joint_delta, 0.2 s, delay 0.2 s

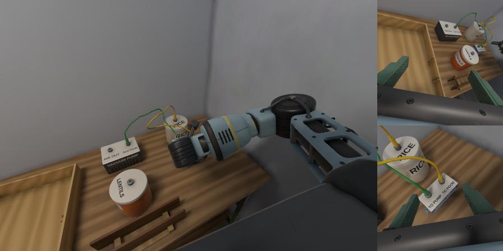R joints 92 31 -106 115 -146 98 117, 490 -186 184, 66 -37 -65, -49 -87 1, 80. L joints -25 37 64 135 -81 80 -9, 271 433 302, 72 -46 -51, -35 -88 31, 110. Torso joints 520. Base. Head -20 39. Camera 88 -29 635, 73 -27 -63, -34 -94 0

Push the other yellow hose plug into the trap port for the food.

R498499499499498499501500 B500500500
